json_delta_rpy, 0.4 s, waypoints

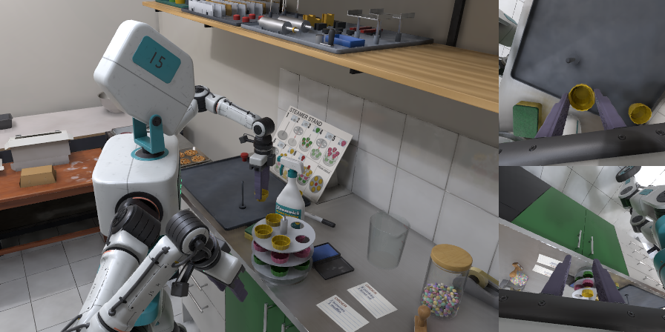R 263 -369 212, 34 37 -86, -73 68 0, 44. L 432 286 85, 0 0 -100, 54 84 0, 50. Base. Camera 197 -1117 878, 12 89 -43, 99 -12 2

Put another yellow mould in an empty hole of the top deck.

{"right": {"position": {"x": 0.1, "y": -0.1, "z": 0.1}}, "left": {"position": {"x": -42.2, "y": -64.6, "z": 88.5}, "rotation": {"roll": 0.3, "pitch": 0.3, "yaw": 2.3}, "grip": 0.34}}
